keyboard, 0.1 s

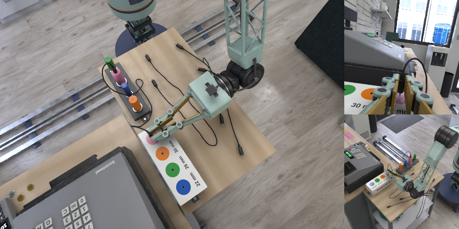R -77 593 146, -83 14 -54, -55 0 84, 12. Camera 705, -4 94 33, 100 4 0

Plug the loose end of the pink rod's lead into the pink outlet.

> f4 x12
